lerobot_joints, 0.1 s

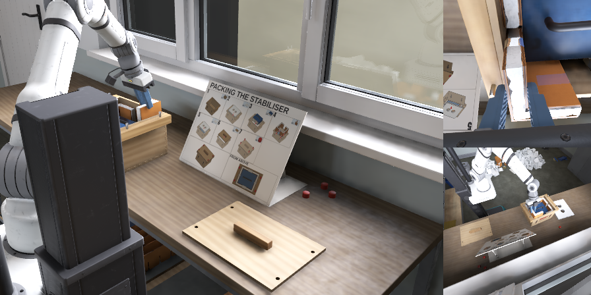R joints 53 37 87 -16 43 44, 416 -552 207, -1 -31 -95, 100 5 -2, 23. Torso joints 490. Base. Camera -802 320 758, 63 -64 -44, -71 -70 1
{"j1.pos": 53.5, "j2.pos": 37.4, "j3.pos": 86.7, "j4.pos": -16.3, "j5.pos": 42.6, "j6.pos": 44.0, "grip.pos": 21, "t1.pos": 489.6, "forward.pos": 0.0, "left.pos": 0.0, "turn_left.pos": 0.0}

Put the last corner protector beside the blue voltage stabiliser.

{"j1.pos": 53.7, "j2.pos": 38.7, "j3.pos": 87.3, "j4.pos": -16.3, "j5.pos": 40.7, "j6.pos": 44.8, "grip.pos": 0, "t1.pos": 489.6, "forward.pos": -0.2, "left.pos": 0.0, "turn_left.pos": 0.0}
